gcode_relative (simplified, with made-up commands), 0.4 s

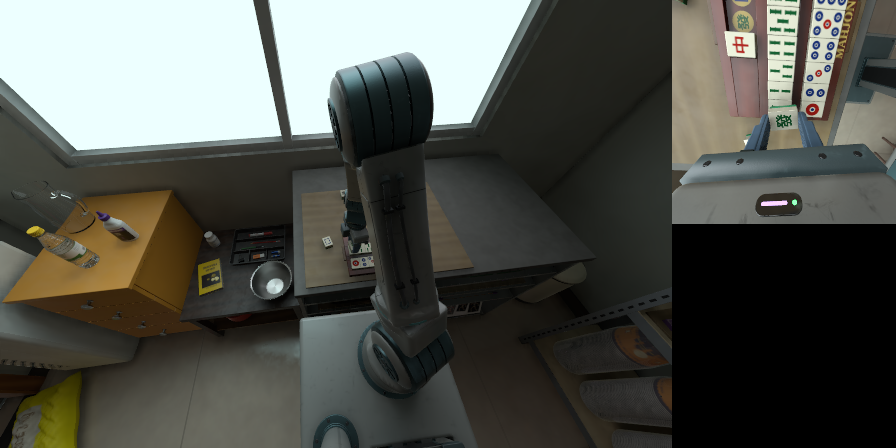R 404 37 81, 0 1 -100, -99 -16 0, 39. Base. Camera -3 142 736, 61 -7 -79, -11 -99 0

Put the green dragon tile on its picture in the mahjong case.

G91 G1 X43.0 Y-80.3 Z-2.3 A0.2 B-0.3 C-4.9 S0.0
